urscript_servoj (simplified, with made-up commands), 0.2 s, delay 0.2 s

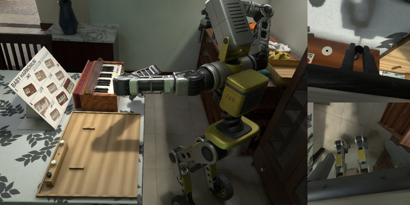R joints 141 39 -110 102 -50 97 -122, 370 -162 334, 0 0 -100, 0 -100 0, 110. L joints 83 62 -101 127 -132 98 -55, 399 330 54, 30 49 -82, -85 53 0, 17. Torso joints 329. Base. Camera -540 835 824, 65 -46 -60, -54 -84 6
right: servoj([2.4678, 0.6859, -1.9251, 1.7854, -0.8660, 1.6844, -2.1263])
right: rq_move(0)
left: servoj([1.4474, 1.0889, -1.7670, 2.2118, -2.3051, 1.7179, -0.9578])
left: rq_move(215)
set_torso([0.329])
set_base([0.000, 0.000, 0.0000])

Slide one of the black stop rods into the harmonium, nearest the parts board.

left: servoj([1.4216, 1.0945, -1.7810, 2.1666, -2.3386, 1.6679, -0.9772])
left: rq_move(255)
